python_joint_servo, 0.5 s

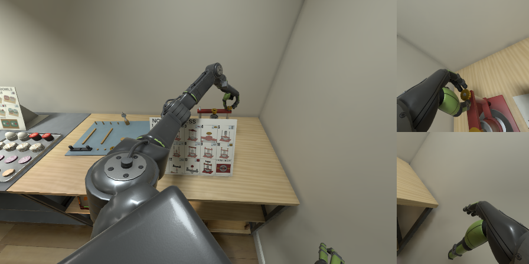R joints 26 47 -90 129 -47 -86 96, 368 -134 72, 58 0 -81, 81 -1 58, 96, tips 15 -12 123, 21 106 124, 4 106 125, -13 107 122, -28 104 102. L joints 69 45 -29 46 69 -79 -39, 622 465 241, 0 0 -100, -90 43 0, 29, tips 15 -26 124, 24 -70 125, 6 -69 125, -10 -40 60, -21 -39 55. Torso joints 450. Base. Head 51 43. Camera 75 66 645, 46 57 -68, 78 -63 0
right.servo_j([0.461, 0.814, -1.575, 2.259, -0.816, -1.498, 1.675])
right.gripper.move(0.096)
right.move_thumb(0.015, -0.012, 0.123)
right.move_index(0.021, 0.106, 0.124)
right.move_middle(0.004, 0.106, 0.125)
right.move_ring(-0.013, 0.107, 0.122)
right.move_little(-0.028, 0.104, 0.102)
left.servo_j([1.196, 0.781, -0.507, 0.798, 1.201, -1.383, -0.682])
left.gripper.move(0.029)
left.move_thumb(0.015, -0.026, 0.124)
left.move_index(0.024, -0.070, 0.125)
left.move_middle(0.006, -0.069, 0.125)
left.move_ring(-0.010, -0.040, 0.060)
left.move_little(-0.021, -0.039, 0.055)
torso.move(0.450)
base.move(0.000, 0.000, 0.000)
head.move(0.895, 0.742)

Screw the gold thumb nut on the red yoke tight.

left.servo_j([1.134, 0.813, -0.507, 0.933, 1.134, -1.338, -0.441])
left.gripper.move(0.031)
left.move_thumb(0.015, -0.024, 0.124)
left.move_index(0.024, -0.069, 0.125)
left.move_ring(-0.010, -0.040, 0.063)
left.move_little(-0.021, -0.039, 0.059)
head.move(0.892, 0.741)
